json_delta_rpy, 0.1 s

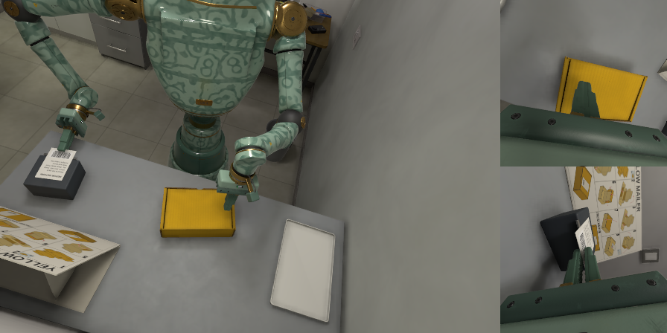R 319 -442 78, 97 -10 -21, 21 -2 98, 6. L 533 87 143, 28 -16 -95, 2 -98 17, 0. Base. Camera 896 -11 901, -55 19 -82, 5 98 19

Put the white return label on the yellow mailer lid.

{"right": {"position": {"x": 0.0, "y": -0.4, "z": 0.3}, "grip": 0.03}}
